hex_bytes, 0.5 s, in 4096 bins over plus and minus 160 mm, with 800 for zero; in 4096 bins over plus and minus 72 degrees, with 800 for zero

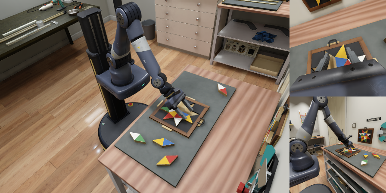R 142 780 665, 60 66 -46, -60 -1 -80, 57. Base. Camera 845, -7 69 72, 99 10 0

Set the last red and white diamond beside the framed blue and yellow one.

97C2DF87B7F875F85D7BC800800800
